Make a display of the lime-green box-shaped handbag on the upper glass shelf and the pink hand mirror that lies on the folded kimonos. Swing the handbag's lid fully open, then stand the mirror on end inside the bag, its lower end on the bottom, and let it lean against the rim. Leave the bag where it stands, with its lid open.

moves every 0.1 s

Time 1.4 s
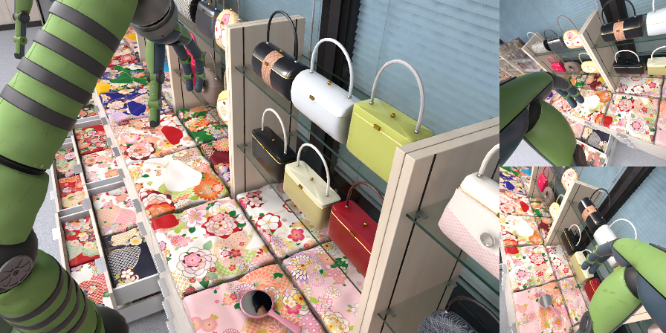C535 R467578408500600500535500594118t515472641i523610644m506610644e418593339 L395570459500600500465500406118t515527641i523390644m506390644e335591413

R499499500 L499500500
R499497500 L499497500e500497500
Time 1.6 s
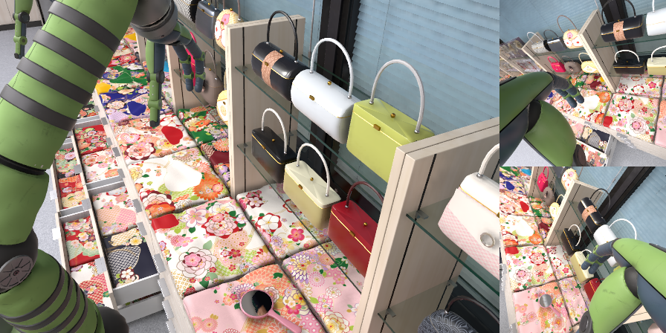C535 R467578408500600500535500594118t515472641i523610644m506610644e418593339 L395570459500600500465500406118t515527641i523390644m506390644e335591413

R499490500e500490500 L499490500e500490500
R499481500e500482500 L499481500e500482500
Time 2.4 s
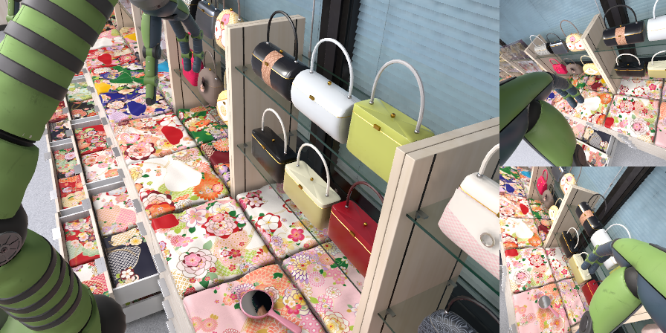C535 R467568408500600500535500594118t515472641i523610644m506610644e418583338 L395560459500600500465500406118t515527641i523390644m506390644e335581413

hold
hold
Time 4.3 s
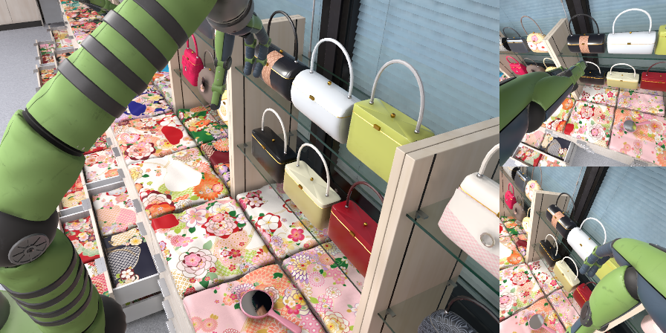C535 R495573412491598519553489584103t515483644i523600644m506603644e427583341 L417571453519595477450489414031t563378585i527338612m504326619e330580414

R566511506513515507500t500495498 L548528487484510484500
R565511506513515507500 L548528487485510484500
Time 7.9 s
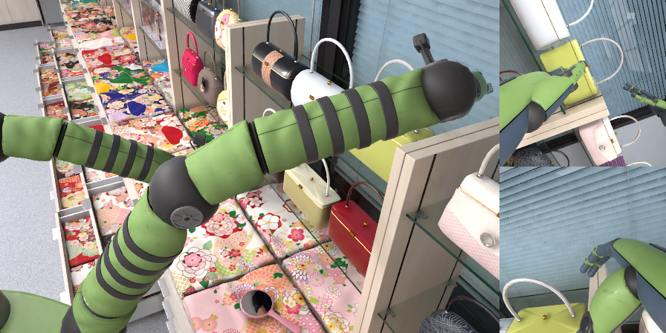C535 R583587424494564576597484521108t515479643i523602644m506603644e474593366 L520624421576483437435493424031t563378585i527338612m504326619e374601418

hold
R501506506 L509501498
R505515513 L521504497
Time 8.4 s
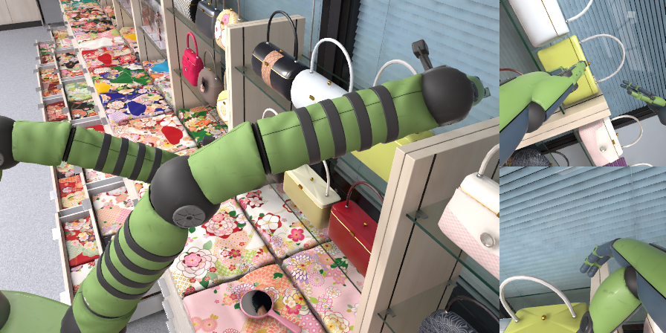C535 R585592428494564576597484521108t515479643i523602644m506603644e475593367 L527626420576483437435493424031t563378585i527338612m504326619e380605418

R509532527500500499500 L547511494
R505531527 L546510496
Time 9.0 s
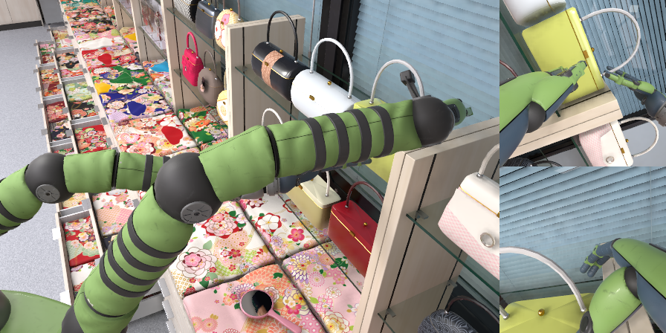C535 R588609442495564576596484521108t515479643i523602644m506603644e475593369 L550631419575483437435493424031t563378585i527338612m504326619e398629421

R490524520 L510499504
R490523519
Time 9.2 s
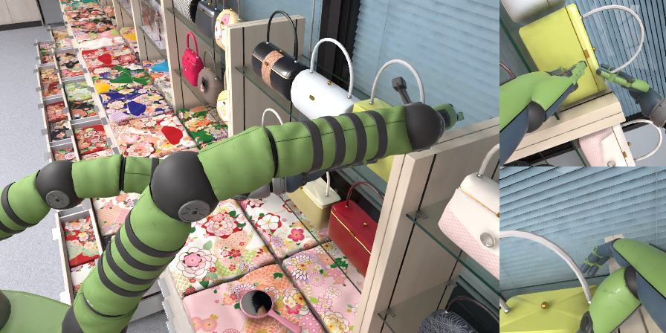C535 R586613446495564576596483521108t515479643i523602644m506603644e473592369 L553631420576483437435493424031t563378585i527338612m504326619e400633422

R491519515
R493514511
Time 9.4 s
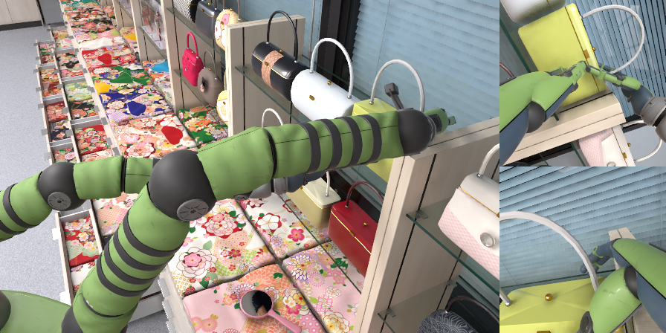C535 R585618449495564576596483520108t515479643i523602644m506603644e473592369 L553631420576483437435493424031t563378585i527338612m504326619e400634422

R495507506
R497503503 L498499499
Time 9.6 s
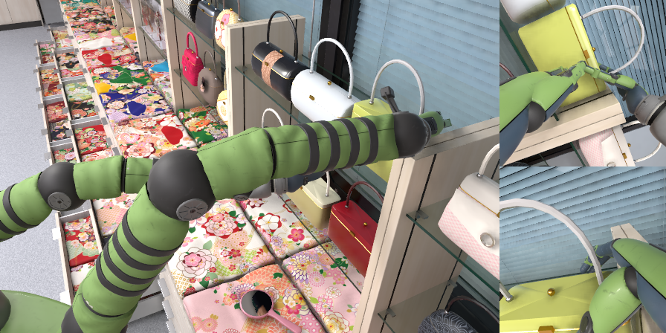C535 R584620450495564576596483520108t515479643i523602644m506603644e473592369 L553631420576483437435493424031t563378585i527338612m504326619e400634422

hold
Rt500504500i500497500m500497500
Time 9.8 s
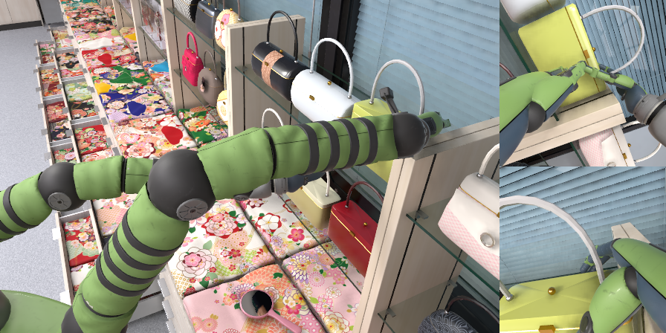C535 R584620451495564576596483520108t515479643i523602644m506603644e473592369 L553631420576483437435493424031t563378585i527338612m504326619e400634422

Rt500506503i500492500m500492500
Rt500511502i500488500m500488500
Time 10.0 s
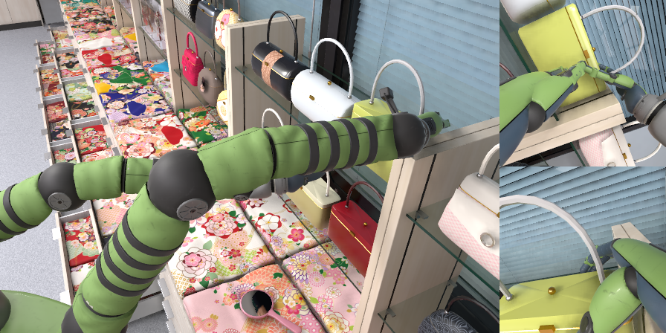C535 R584620451495564576596483521102t515482643i523599644m506600644e473592369 L553631420576483437435493424031t563378585i527338612m504326619e400634422

Rt500511500i500488500m500488500
Rt500513500i500488500m500488500
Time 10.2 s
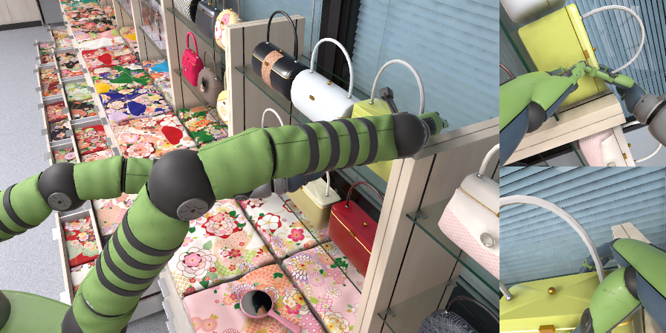C535 R584620451495564576596484521085t515490645i523591644m506591644e473592369 L553631420576483437435493424031t563378585i527338612m504326619e400634422

Rt500503498i500488500m500488500
Rt500498502i500488500m500501500
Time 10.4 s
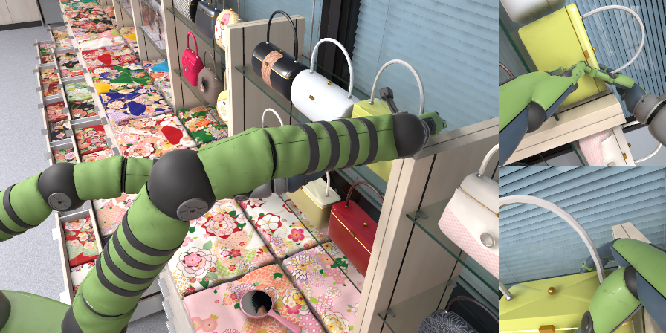C535 R584620451495564576596483521079t515491646i523585644m506586644e473592369 L553631420576483437435493424031t563378585i527338612m504326619e400634422

Rt500503500i500498500m500500499 Lm500500499
Rt501523501i499491498m500496498 Lm500500499
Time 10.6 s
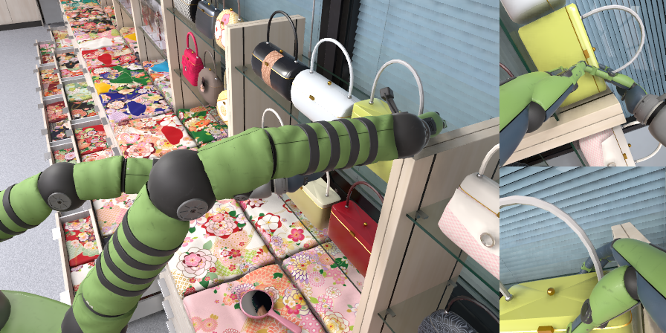C535 R584620450495564576596484521084t515486644i524584644m506588644e473592369 L553631420576483437436493424031t563378585i527338612m504326619e400634422

Rt501538501i498482496m500488498
Rt502540501i498476495m500485497
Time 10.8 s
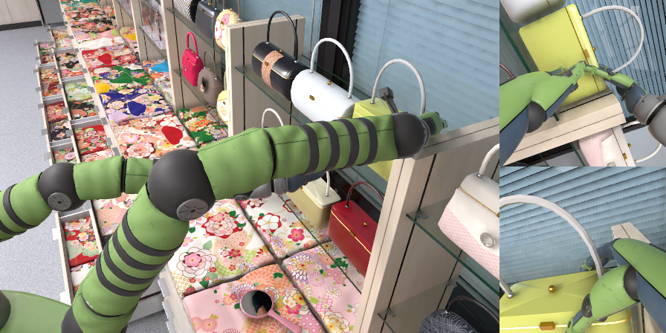C535 R584620451495565576596484521085t515491643i524590644m506592644e473592369 L553631420576483437435493424031t563378585i527338612m504326618e400634422

Rt502534502i498470495m500479497
Rt501529501i497465494m500475495
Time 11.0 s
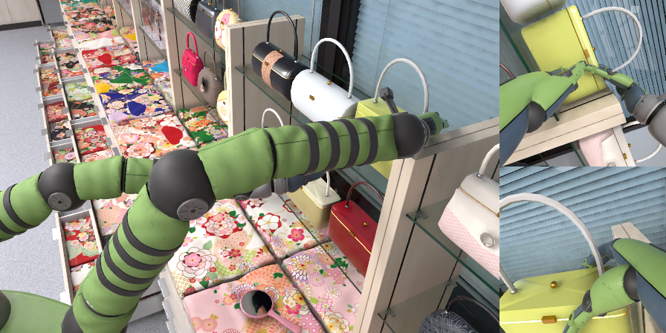C535 R584620451495565576596483521083t515496644i523594644m506596644e473592369 L554631420576483437435493424031t563378585i527338612m504326618e400634422

Rt501528501
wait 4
R498497498 L497499499
hold
hold
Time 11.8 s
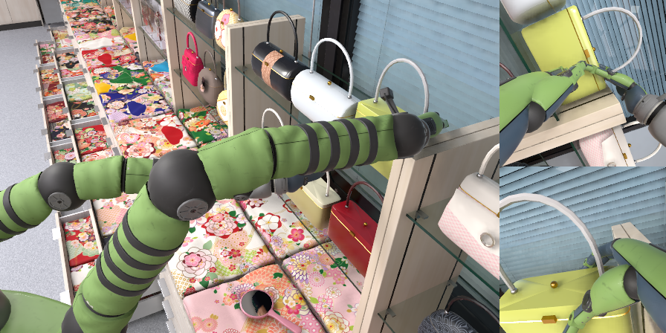C535 R584620450495565576596483521083t515496644i523594644m506596644e473592369 L553631420576483437435493424031t563378585i527338612m504326618e400634422

R498497499
hold
hold
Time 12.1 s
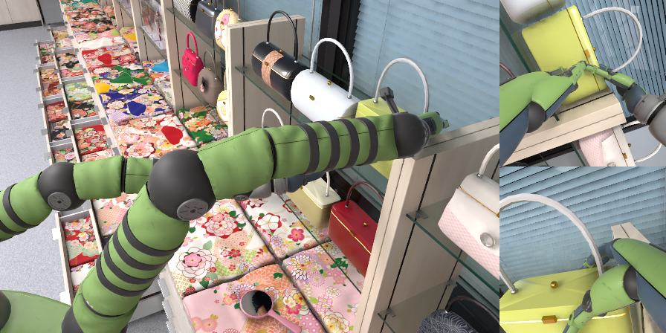C535 R584620450495565576596484521083t515496644i523594644m506596644e473592369 L553631420576483437435493424031t563378585i527338612m504326618e400634422

R494497497500501501500 L499499499
R491497496499501501500 L500499500
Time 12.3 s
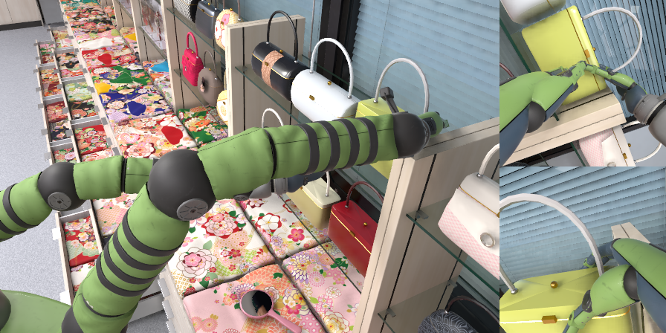C535 R584620450495565576597484520083t515496644i523594644m506596644e472592369 L554631420576483437435493424031t563378585i527338612m504326618e400634422

R491496496499500503500 L501499501
R493495496498500504500 L501500501
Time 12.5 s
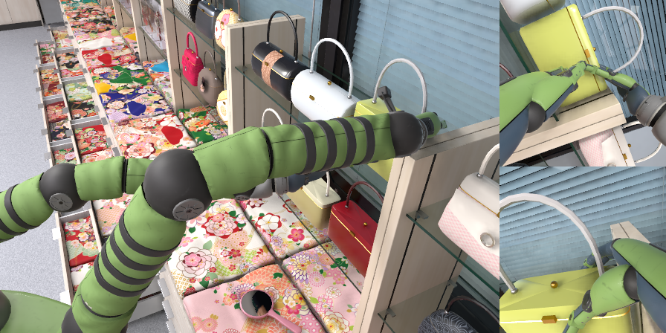C535 R582620450494565576597485520083t515496644i523594644m506596644e471591368 L554631421576483437435493424031t563378585i527338612m504326618e401635423

R495495497498500505500 L501502501m500501501
R494495498497500506500 L500504500m500500501
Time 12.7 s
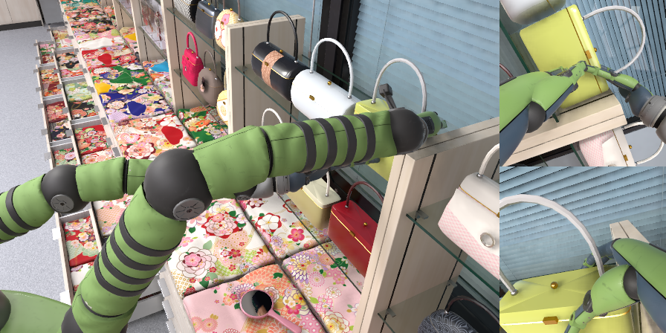C535 R582619449493566575597487520084t513497644i524595644m507597644e471591369 L555631421576483438436493424030t563378585i527338612m504329622e401636423

R494495498497499507500 L499505500
R493494498497499508500t507527501 L499506499m499497497
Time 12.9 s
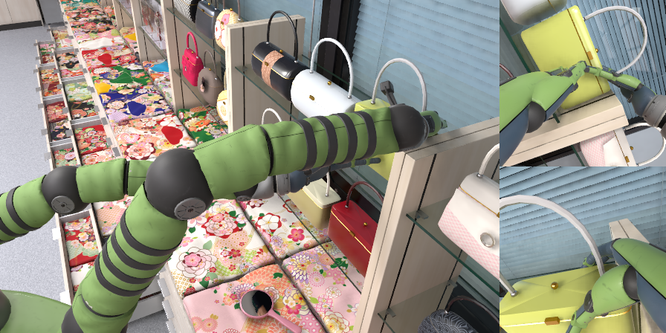C535 R582619449492567574598490520083t511498644i524595644m508599644e472591369 L555631421577483438437493423028t563378585i527338612m506332625e401636422

R494495498496499509500 L499507499m498494494
R495496499496500509500 L498506498m498494493
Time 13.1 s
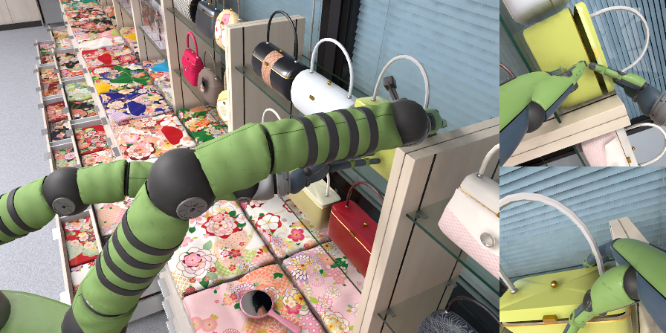C535 R581617449489567573598494520084t516498644i524595644m507598644e473592370 L555632421577483438437493423029t563378585i527338612m506330623e402637422

R497499500496500509500 L498506499m497493493
R497499500496500509500 L498506499
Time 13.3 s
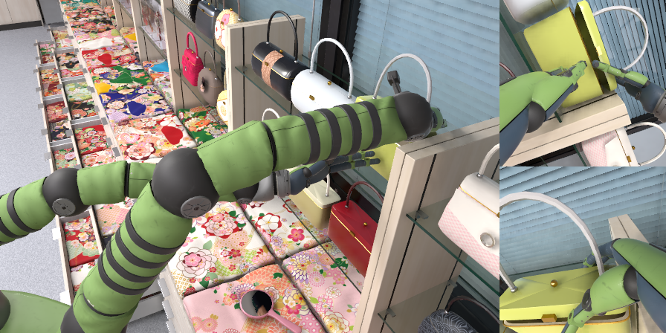C535 R581617449486568572598499520084t517498644i524595644m508599644e474593371 L555633421577483438437493423030t563378585i527338612m507329622e402637422

R497499500496500509500 Lm495493492
R498500500496500509500 Lm495494493
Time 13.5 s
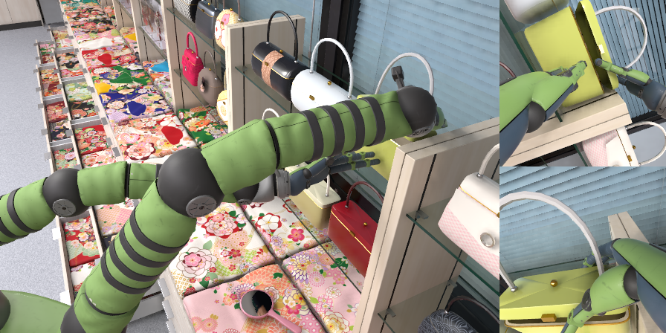C535 R581616449483569570598503520084t517498644i524595644m508599644e476594373 L555633421577483438437494423031t563378585i527338612m507328621e402637422

R498500501496500509500 Lm494494493
R499500501496499509500 Lm495493490
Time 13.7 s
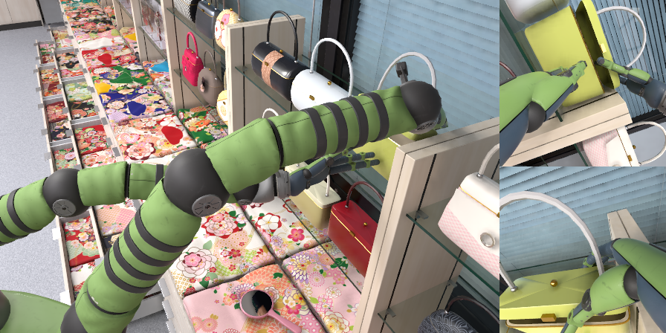C535 R581616449480570569598508520084t517498644i524595644m508599644e478595375 L555633421577483438437494423031t563378585i527338612m505326620e402637422

R500500502496499508500 L497502500m495494491
R501501502497500507500 L496502499
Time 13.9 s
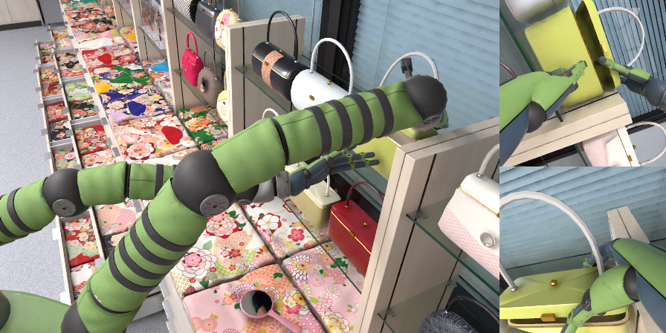C535 R582615449477570568597512520084t518498644i524595644m508599644e481598377 L555633421577483438437493423032t563378585i527338612m504325617e402637422

R501501502498500506500 L494502498m497497495
R500501501498500505500 L493500497m498498497
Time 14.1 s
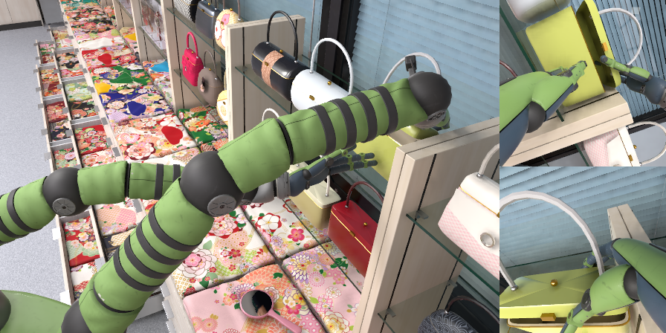C535 R582615449475570567597515520084t518497644i523595644m507598644e483599379 L555634421577483438436493423033t563378585i527338612m502322613e402636422

Rt499527501m498471496 L494499497m499498497
R498500500
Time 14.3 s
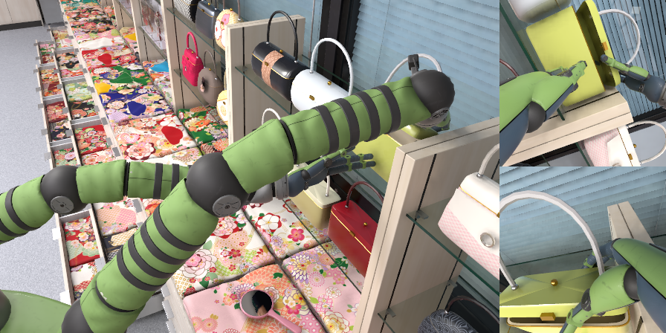C535 R583616450474571566597517520084t519497644i523595644m507598644e484601380 L554634421576483438436493423034t563378585i527338612m501321612e401635422

L496499498m502504505
Lm503505507
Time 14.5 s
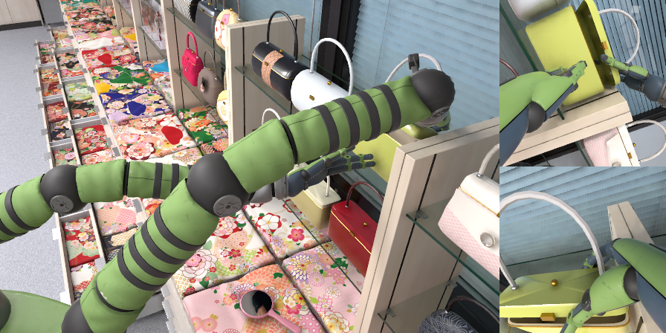C535 R583616450474571566596517520084t518497644i522595644m506598644e484601380 L554634421576483437436493424034t563378585i527338612m501321612e401635422

Rt497527501i499463494 Lm503505507
Rt497518504i499472497m500480497
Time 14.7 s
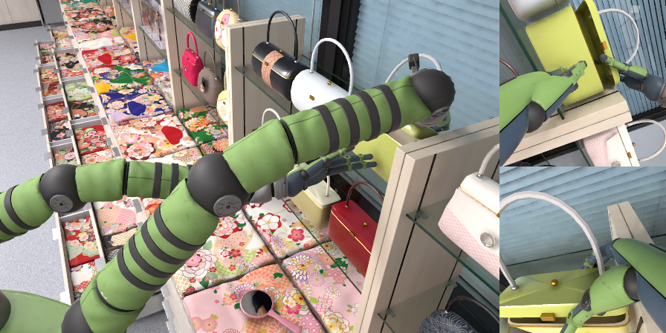C535 R583616450474571566596517520084t518497644i522595644m506598644e484601380 L554634421576483437435493424032t563378585i527338612m504325617e401635422

Rt499508505i500490500m500493500
Rt501500500i500501500m500501500
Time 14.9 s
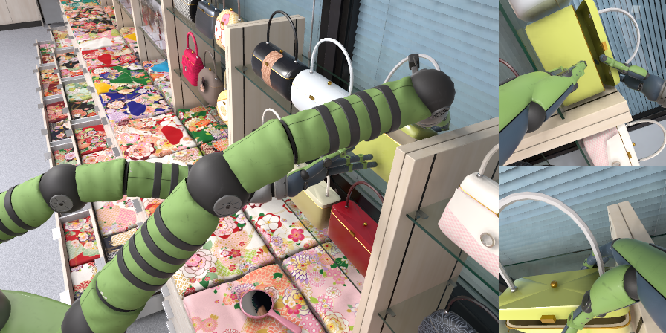C535 R583616450474571566596518520083t516496646i523593644m506596644e485601380 L554634421576483437435493424031t563378585i527338612m504326618e401635422

Rt502500499i500504500
Rt502498497i499505500m500504500
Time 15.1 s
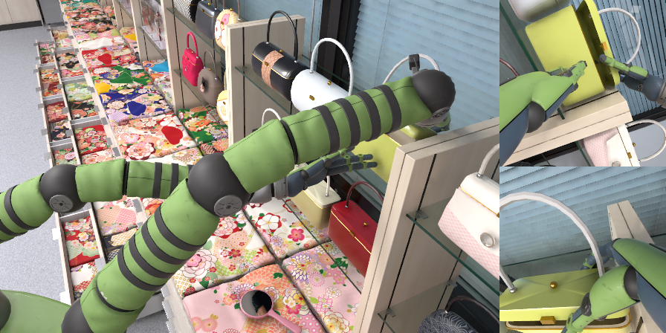C535 R583616450474571566596518520088t517494645i523596644m506599644e485601380 L554634421576483437436493424031t563378585i527338612m504326619e401635422

Rt501499499i499503500m500503500
Rt500495499i500506500m499506500
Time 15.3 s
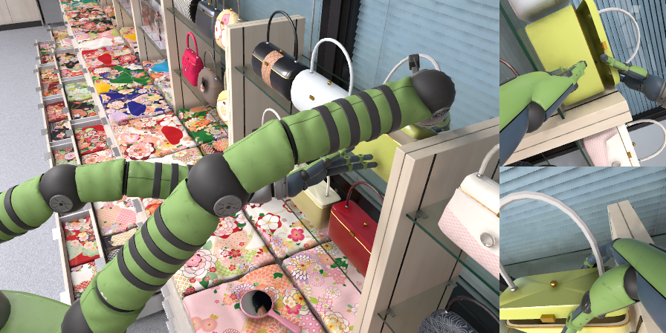C535 R582616450473570566596518520091t518493644i522598644m506601644e485601380 L554634420576483437435493424031t563378585i527338612m504326619e401635422

Rt499487500i500509500m499511500
R498498499t498486498i501507500m500508500
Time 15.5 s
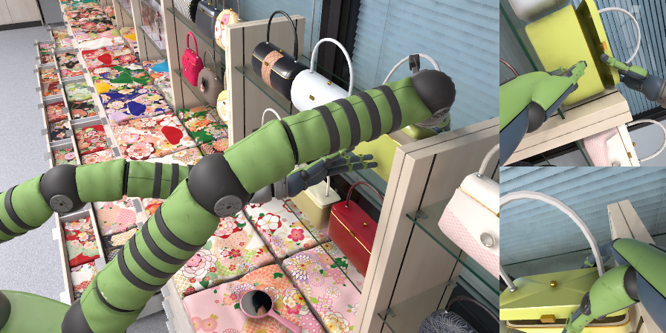C535 R583616450473570566596518520100t518489644i522603644m506606644e485601381 L554634421576483437435493424031t563378585i527338612m504326619e401635422

Rt498490499i501502500m500503500
R498497498t498493498i500498500m500497500 L495498499
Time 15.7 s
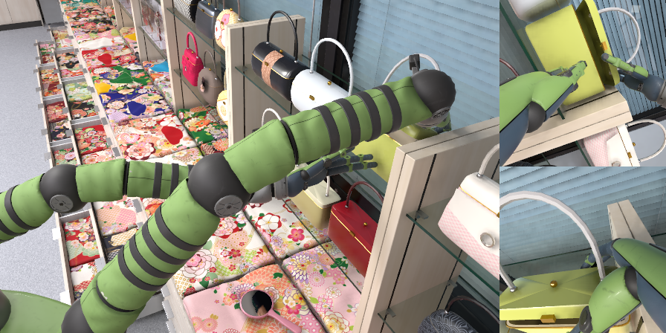C535 R583616450473570566596518520111t517481644i523606644m506610644e485601381 L554634421576483437435493424031t563378585i527338612m504326619e401635422

R499493496499502497500t499498499i500497500m500496500 L483497498
R501487492497504493500m500495500 L467495498
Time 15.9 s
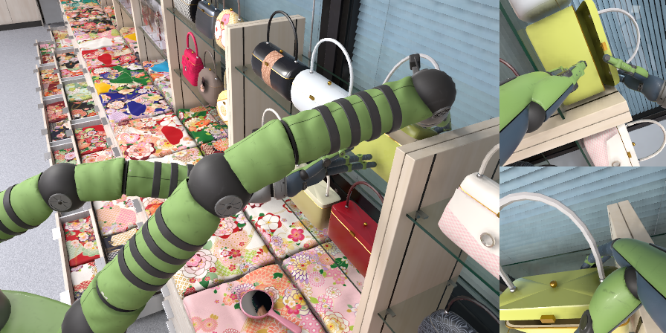C535 R583616449474571566597518519112t516478643i523604644m506607644e485601380 L553634421576483437435493424031t563378585i527338612m504326619e400633422

R501479487494507488500m500495500 L450492499
R502474484492509485500 L439491502
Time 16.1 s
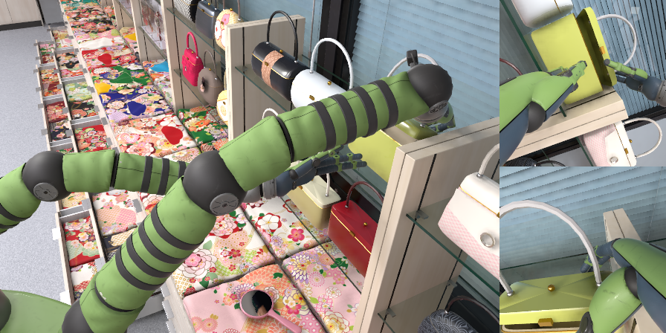C535 R584613447481574564598512515109t516479643i523603644m506604644e482599380 L545633420576483437436493424031t563378585i527338612m504326619e394623420

R502472483491510483500 L434492507501499500500
R503473483491510482500 L433493512501498500500
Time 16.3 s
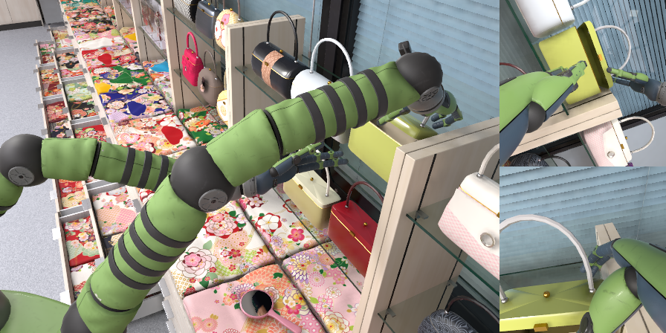C535 R585608444492579561600503509108t516479643i523603644m506602644e478596378 L534632421577483438436493423031t563378585i527338612m504326619e386612419

R500476484491510481500 L433494516501497500500
R497480486492509480500 L433494520500496500500
